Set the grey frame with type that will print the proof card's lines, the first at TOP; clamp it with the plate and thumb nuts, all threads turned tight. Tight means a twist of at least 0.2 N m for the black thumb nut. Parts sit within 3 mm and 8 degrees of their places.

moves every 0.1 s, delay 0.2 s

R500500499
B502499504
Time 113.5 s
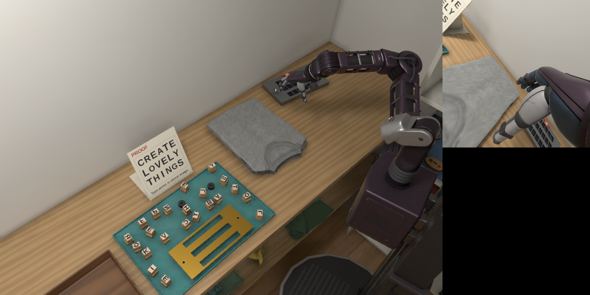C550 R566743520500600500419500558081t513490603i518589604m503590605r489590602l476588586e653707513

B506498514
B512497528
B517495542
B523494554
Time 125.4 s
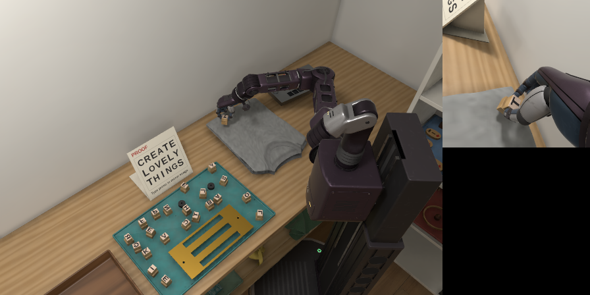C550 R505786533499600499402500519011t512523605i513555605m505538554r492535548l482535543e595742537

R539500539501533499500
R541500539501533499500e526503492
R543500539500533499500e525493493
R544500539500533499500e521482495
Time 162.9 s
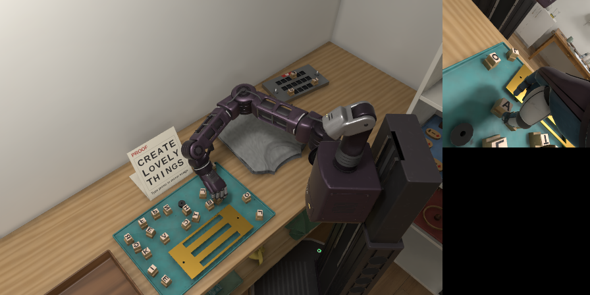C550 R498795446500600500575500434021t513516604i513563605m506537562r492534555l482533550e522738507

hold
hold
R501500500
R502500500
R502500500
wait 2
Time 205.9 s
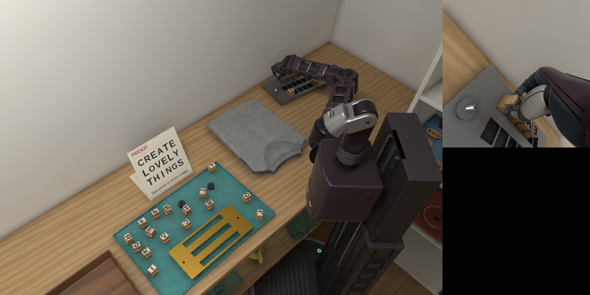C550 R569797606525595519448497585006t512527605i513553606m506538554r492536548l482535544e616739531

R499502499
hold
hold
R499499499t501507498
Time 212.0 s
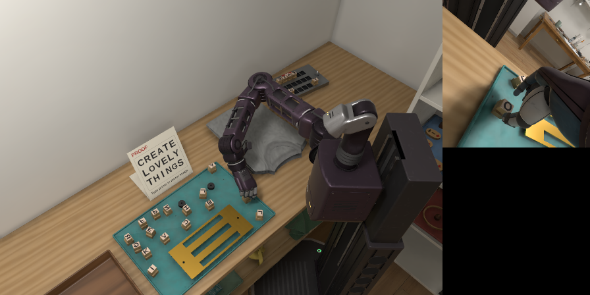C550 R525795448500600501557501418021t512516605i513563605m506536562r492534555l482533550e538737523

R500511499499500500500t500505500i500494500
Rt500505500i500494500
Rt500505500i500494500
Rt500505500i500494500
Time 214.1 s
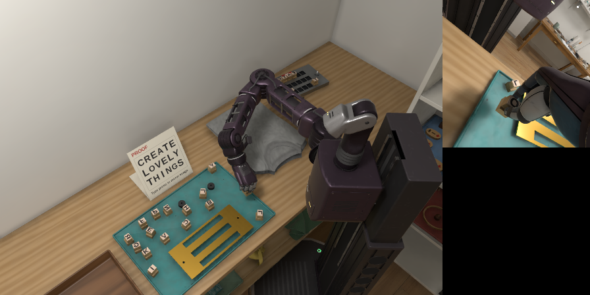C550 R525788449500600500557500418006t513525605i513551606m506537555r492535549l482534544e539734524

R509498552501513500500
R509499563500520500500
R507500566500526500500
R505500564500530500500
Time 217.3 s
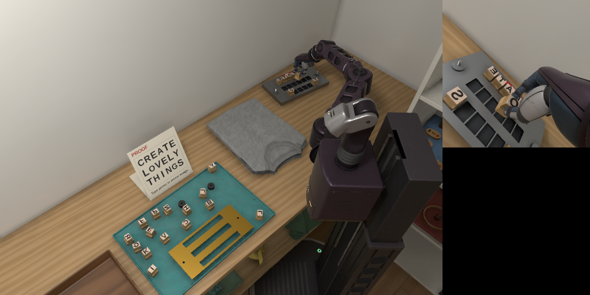C550 R592787607499600499435500576007t514525605i514551606m506538554r491535548l482535544e625735527

R505501504
R501500501500502499500
R499499499
hold
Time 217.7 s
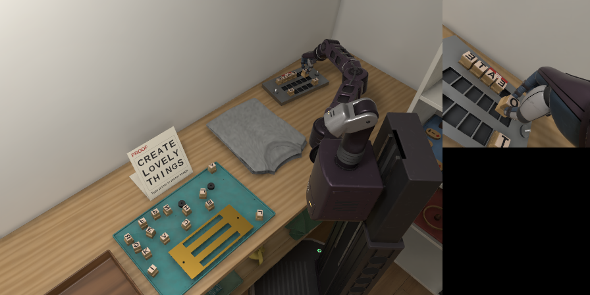C550 R599789613500600500447500585007t514525605i514551606m506538554r491535548l482535544e623735528

hold
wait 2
R497499498
hold
hold
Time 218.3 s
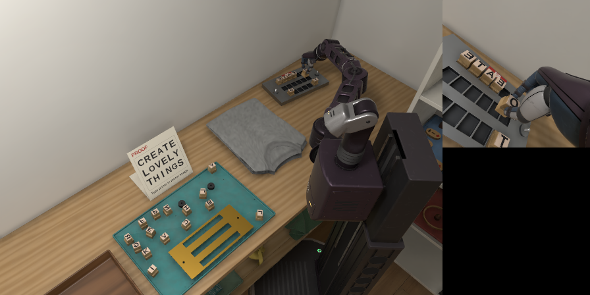C550 R599789613501600500448501585007t514525605i514551606m506538554r491535548l482535544e622735528

hold
R499503498502500500500
R499507498503500500500
R499512498
R499515499501501500500
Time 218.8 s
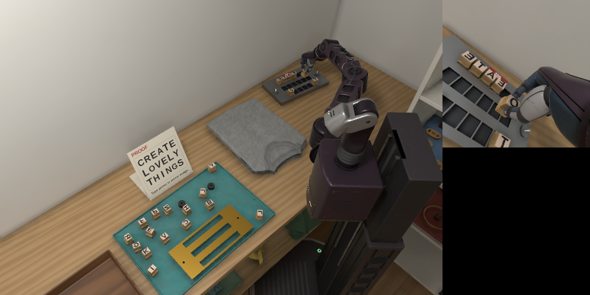C550 R599789613501600500448500585007t514525605i514551606m506538554r491535548l482535544e623735528

R499515499
R499513499
R499509498
R499506498
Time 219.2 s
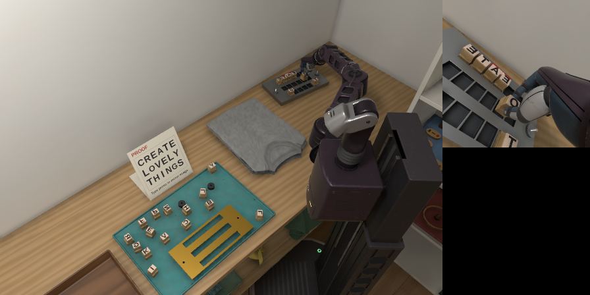C550 R599795613500600502449498586007t514525605i514551606m506538554r491535548l482535544e623738528

R499505498
R499503499
R499501499
hold
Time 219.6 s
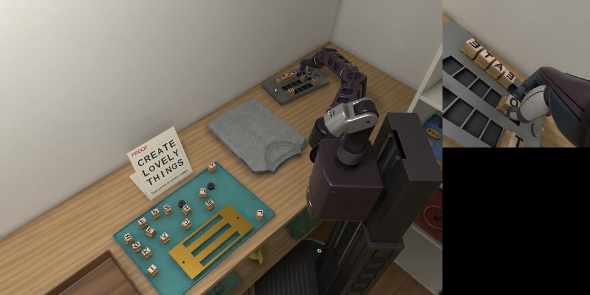C550 R599798612500600503449498586007t514525605i514551606m506538554r491535548l482535544e623740528

hold
Rt500505499i500496499
R499498499t500499500i500499500
R499495499t500498500i500502500
R499490499t500496500i500504500
R499483498t500491499i500512499m500500502r500500502l500500501
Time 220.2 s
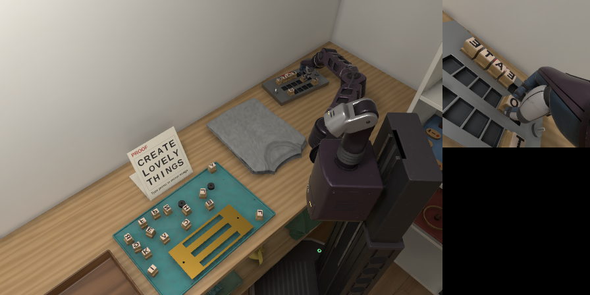C550 R599798613501600502449498586008t513524605i513552606m506538554r491535548l482535544e622740528

R499478498m500499504r500500503l500498502
R494478496501498500500t499495500i499507500m500499506r500500503l501498503
R488480494501496500500i499502500m499499506r500500503l500499502
R477484490500492500500l500500502
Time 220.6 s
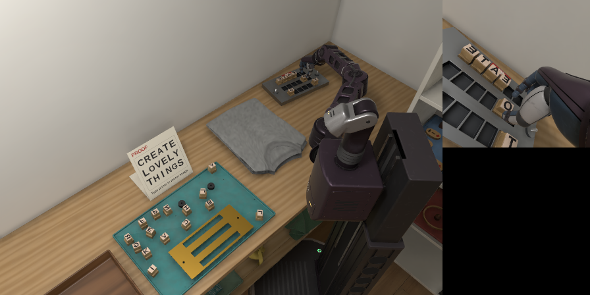C550 R599794613501600503449498586017t513518605i514559606m506538555r491535549l482535544e623737528

R467486485500487501500t500501500
R456485475501482501500r500500502l500500501
R450482466501478501500m500500501l500500501
R447480459501476501500l500500501
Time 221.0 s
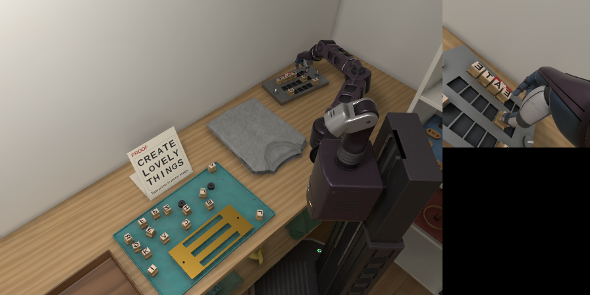C550 R591786610500600503441498580022t512515605i513563605m505536561r491535553l482533547e625734527

R447480456500476502500r500499501l500500501e503490497
R448480454500476502500l501500501e500492500
R452481457500477502500l501500501
R467486470500484502500r500499501
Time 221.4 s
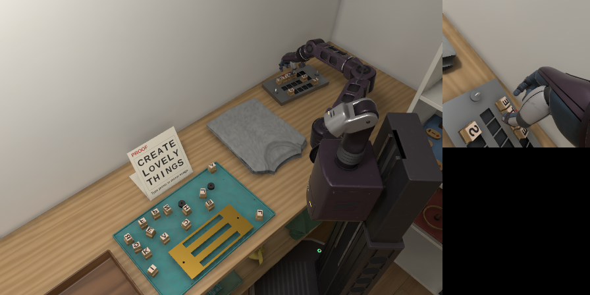C550 R572779596498600505419496559021t513516605i513563605m505536562r491535554l482533548e627730525

R485494486l500500501
hold
R499500499
hold
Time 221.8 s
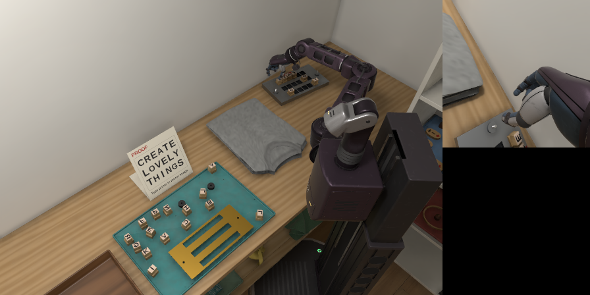C550 R559774584495600504409494540021t513516605i513563605m505536562r491534555l482533549e627728525

hold
R480492483500491500500
R461484466500482501500
R449479455501477501500
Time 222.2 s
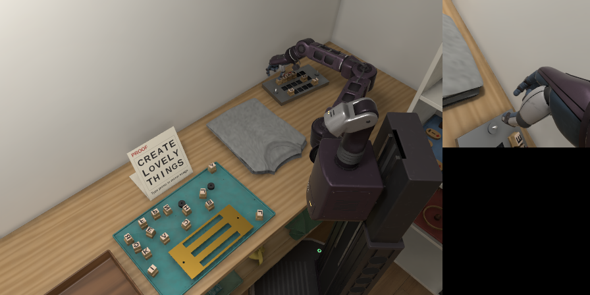C550 R558774584495600504409494540021t513516605i513563605m505536562r491534556l482533550e627728525

R448479454500477502500
R449479455500477502500
R448479454499477502500
R448480454500477501500
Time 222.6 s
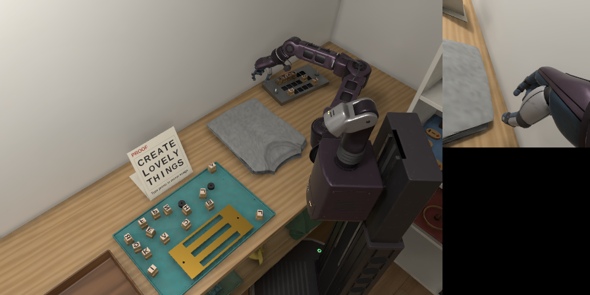C550 R540767568492600503401492512021t513516605i513563605m505536562r491534556l482533550e622728528

R448481453500477501500
R449482454499478502500
R448483453499478502500
R448484452499479502500
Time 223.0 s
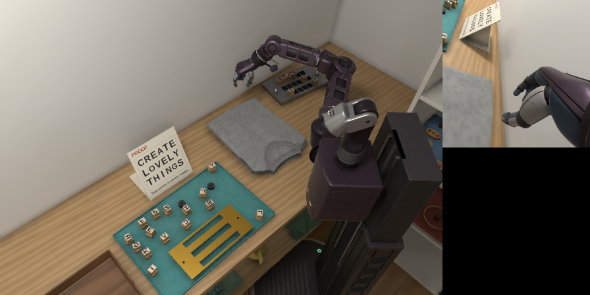C550 R520759551491600500402491481021t513516605i513563605m505536562r491534556l482533550e609728534

R449486452499480501500
R449487451499481501500
R450489449499481501500
R451491448499482502500
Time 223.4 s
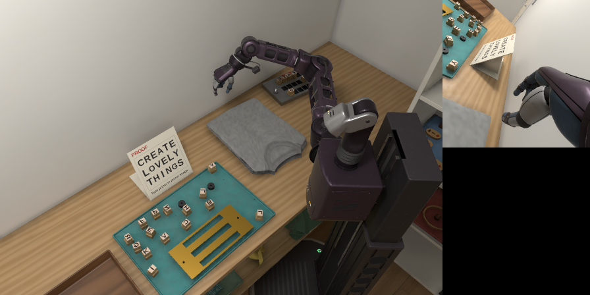C550 R502754535489599496410489458021t513516605i513563605m505536562r491534556l482533550e590730538

R453493446499484502500
R456495444499485501500
R458496441500486501500
R461498439500487501500
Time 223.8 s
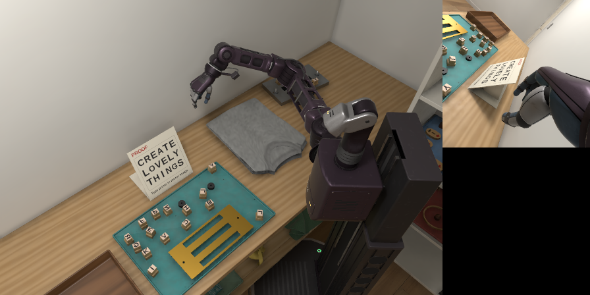C550 R481750513490599492424487436021t513516605i513563605m505536562r491534556l482533550e566733536

R464500438500488501500
R467503437499489501500
R470506436499490501500e459499471
R472511435499492501500e463500469
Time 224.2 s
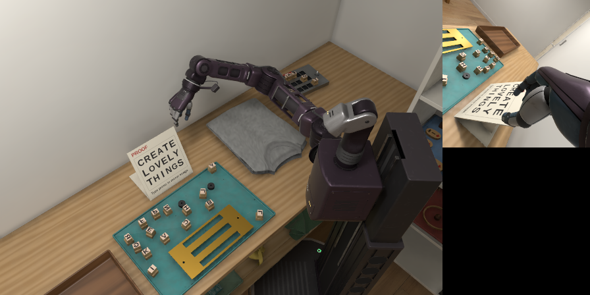C550 R467750493491599490435486425021t513516605i513563605m505536562r491534556l482533550e544734527

R475517436500493501500e467503468
R478525437500494501500
R480530438500495501500
R482534439499496501500
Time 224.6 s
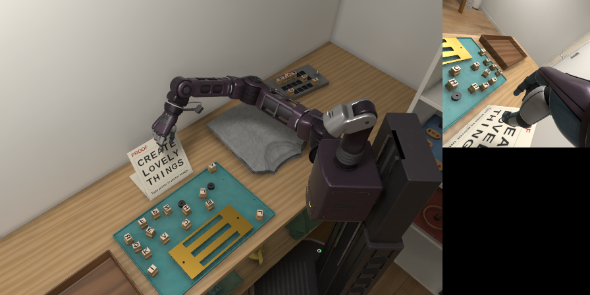C550 R455754469492599488445485418021t513516605i513563605m505536562r491534556l482533550e529734515

R484537441499496501500
R487540442500497501500
R489542443500497501500e482516461
R490544445
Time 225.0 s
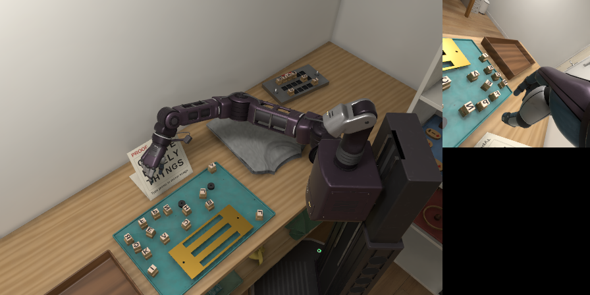C550 R447766445492599487451485414021t513516605i513563605m505536562r491534556l482533550e518740501

R492546449500499501500
R494543457500499501500
R496536467
R498526478
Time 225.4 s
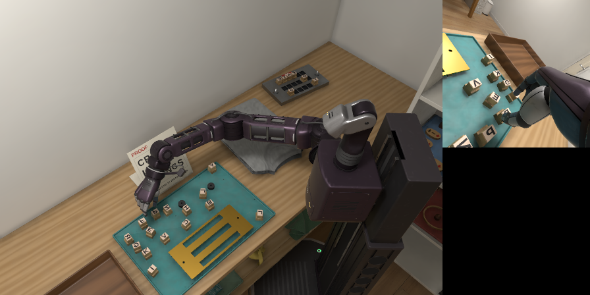C550 R442786422493599487454485413021t513516605i513563605m505536562r491534556l482533550e512747485

R500516486
R500508493
hold
R501500500500500500500
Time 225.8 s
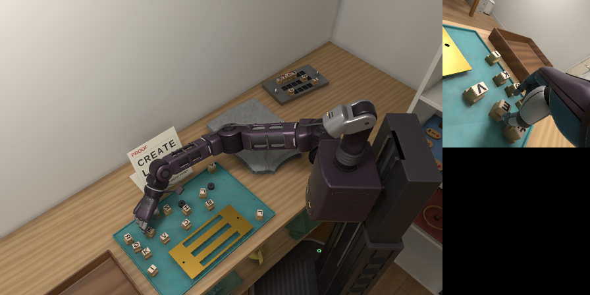C550 R441795414492599486455484412021t513516605i513563605m505536562r491534556l482533550e510753475

hold
hold
hold
hold
R502499500
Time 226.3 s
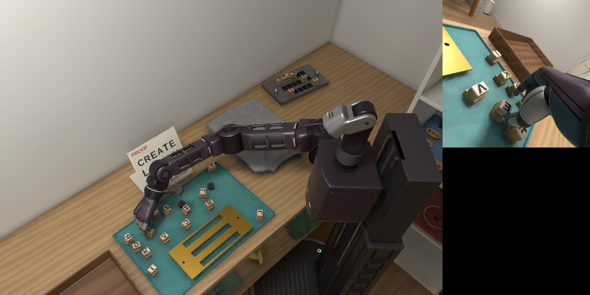C550 R441795414492599486455484412021t513516605i513563605m505536562r491534556l482533550e510753474

hold
hold
R502500499
hold
hold
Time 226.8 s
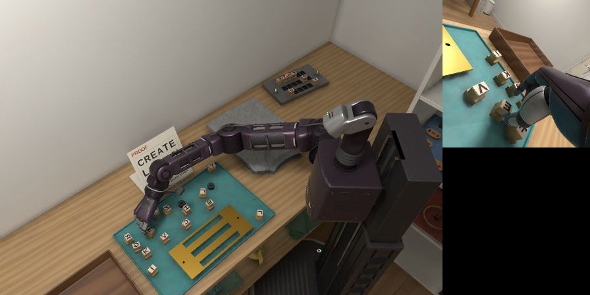C550 R442795414492599486455484412021t513516605i513563605m505536562r491534556l482533550e510753475

R500506499t500506500i500495500
R500512499
R501514499t500506500i500494500
R501510499t500505500i500494500
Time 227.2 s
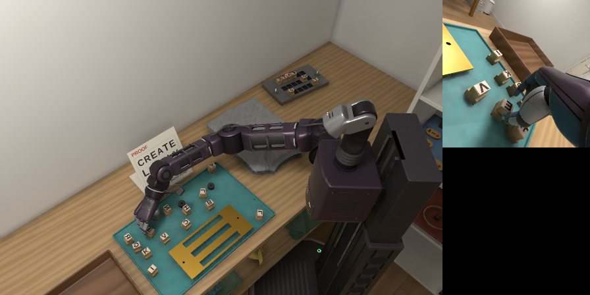C550 R442797414492599486455484412018t513518605i513561606m505536562r491534556l482533550e510753475

R501505499500501500500t500505500i500494500
Rt500505500i500494500
Rt500505500i500494500
Rt500502499i500497499
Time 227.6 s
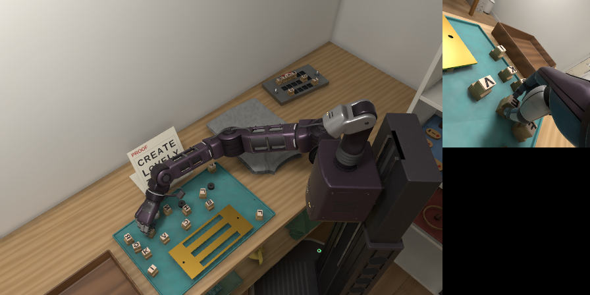C550 R442800414493599486454484413008t513524605i513554606m505536562r491534556l482533550e511756474

Rt500506498i501493498m500500499r500500499l500500499
R501499499t501508497i502492497m500500497r500500497l501500498
R501495499t501510498i502492498
R501490499t501509498i501492498m500500497l501500498
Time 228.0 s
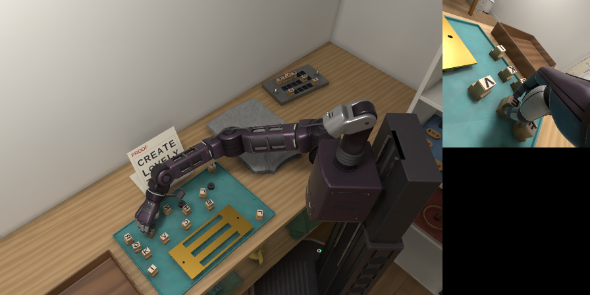C550 R442800414493599486454484413006t513525605i513552606m505536562r491534555l482533549e511756474

R501483499m500500497r500500498l500500498
R501477499r500500498
R500474499
R501476499m500500497r500500498l500500498
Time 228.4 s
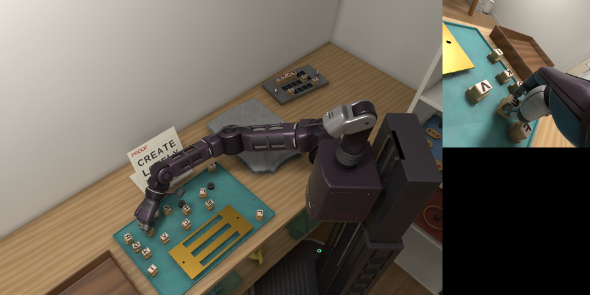C550 R442796413492599486454484413006t513526605i513552606m505536558r492533552l482533547e511754475

R501483499
hold
hold
Rm500501499r500501499l500501499
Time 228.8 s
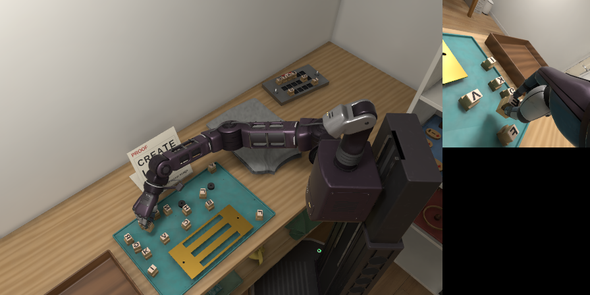C550 R442788414492599486454484413006t513526605i513552606m505537555r492533550l482533545e510750476

hold
R501496501
R502489506e499492507
R503482515r500501499e501488516
R505479526
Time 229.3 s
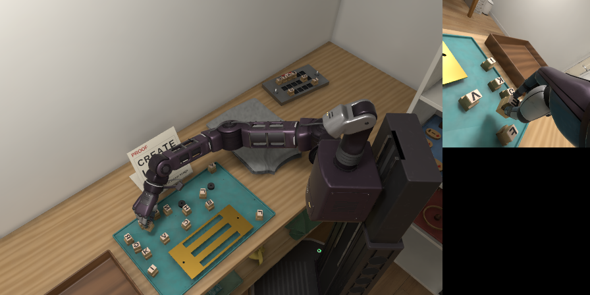C550 R442788414493599486454484413006t513526605i513552606m505537554r492534549l482534544e510750476

R509474538500501500500
R512467550500502499500
R514463558500503499500
R516462561500503499500
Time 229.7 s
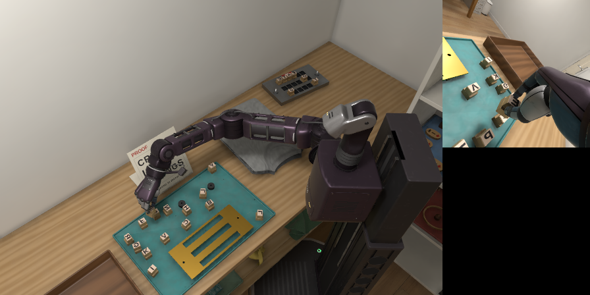C550 R444779425492599486453484413006t513526605i513552606m505537554r492535548l482534544e512746485

R519463561500503500500e525483546
R521464561500504500500
R523465562500505500500
R525468562500506499500
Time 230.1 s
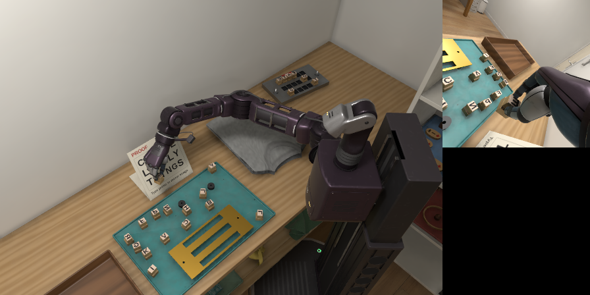C550 R449767446492599486450484415006t513526605i513552606m505537554r492535548l482534544e520740503

R527473562500507499500
R530477564500508499500
R533483564500509499500e544493535
R535490564500510499500e548494531
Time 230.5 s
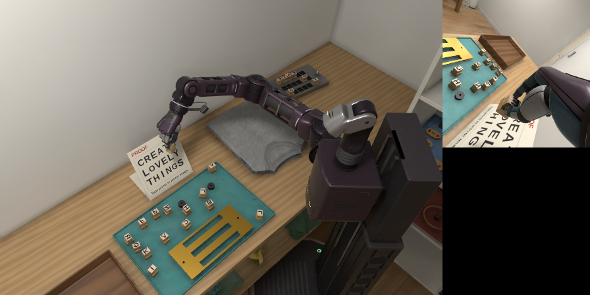C550 R460753473490599487442484420006t513526605i513552606m505537554r492535548l482534544e532736518

R537495564500512500500
R540499563500514500500
R542502560500515499500
R544504558500516499500
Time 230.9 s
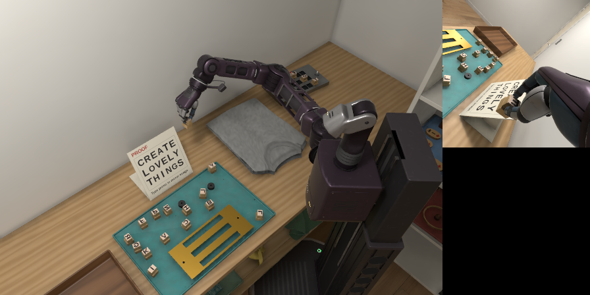C550 R473750498488599488431484429006t513526605i513552606m505537554r492535548l482534544e551734531

R545506556501517499500
R547508555501519500500
R549511553500521499500
R550512551500522499500
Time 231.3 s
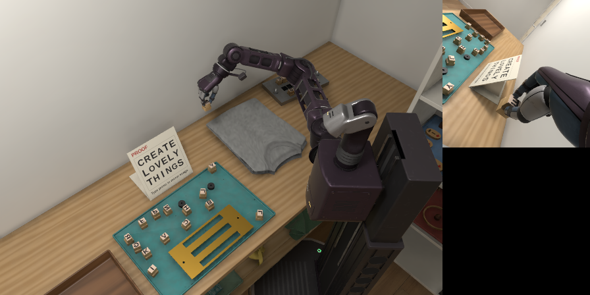C550 R491752521487599491417484446006t513526605i513552606m505537554r492535548l482534544e574733538

R550514549500522499500e558494493
R550516549500523500500e555495489
R550517547500523500500
R550518547500524500500
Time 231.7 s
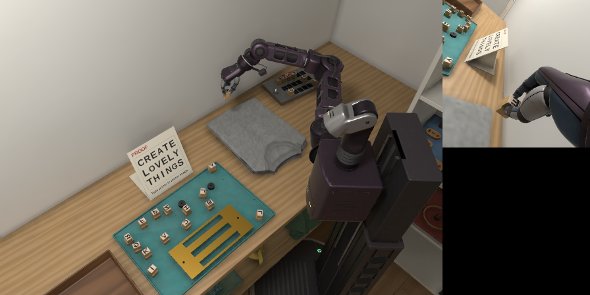C550 R510757541485599495405484473006t513526605i513552606m505537554r492535548l482534544e599729537

R550519545501525499500
R550519545501525499500
R550520544501526499500
R550520544500526500500
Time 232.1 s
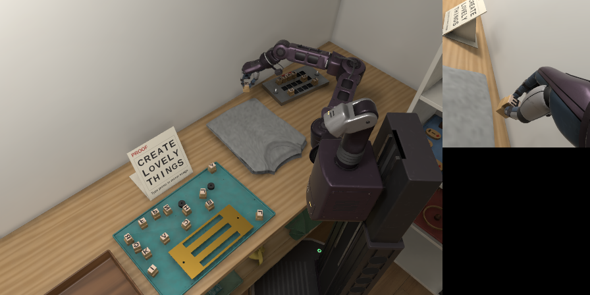C550 R527763557484599499401484501006t513526605i513552606m505537554r492535548l482534544e617727531

R550521544500526500500
R550521544500526500500
R550520543501526499500
R550520543501526499500
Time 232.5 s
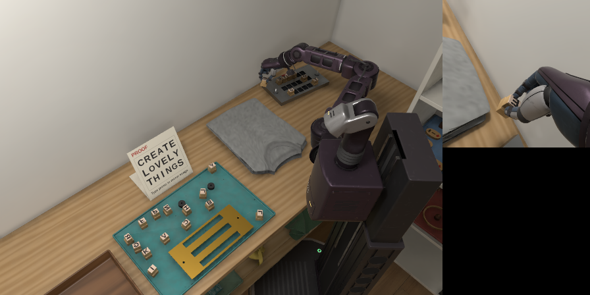C550 R550772577485599505409484538006t513526605i513552606m505537554r492535548l482534544e628726525

R550521543501526499500
R550522542500526499500
R546522537500524499500
R540520528501520499500
